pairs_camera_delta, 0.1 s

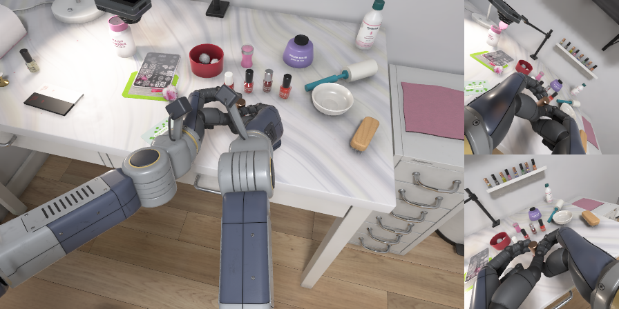R 17 -71 651, -45 -17 88, 83 -44 34, 17, tips 15 30 124, 24 63 126, 6 62 124, -10 43 56, -22 42 51. L 11 -94 624, 85 -17 50, 45 72 -53, 16, tips 15 -31 125, 24 -62 126, 7 -63 125, -10 -43 56, -22 -42 51. Camera 585, 1 -59 -81

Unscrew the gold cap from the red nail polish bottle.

R: position x=+0 y=+0 z=+0 grip=-15 thumb thumb_x=+1 thumb_y=+11 thumb_z=-3 index index_x=-1 index_y=-8 index_z=-2 middle middle_x=+0 middle_y=-5 middle_z=-2 ring ring_x=+0 ring_y=-1 ring_z=+0 little little_x=+1 little_y=+0 little_z=+0 | L: position x=+0 y=-1 z=+0 rotation rx=+0.1 ry=+0.0 rz=-0.1 grip=+3 thumb thumb_x=+0 thumb_y=+2 thumb_z=+0 index index_x=+0 index_y=-2 index_z=+0 middle middle_x=+0 middle_y=-2 middle_z=+0 ring ring_x=+0 ring_y=+1 ring_z=+0 little little_x=+0 little_y=+0 little_z=+0
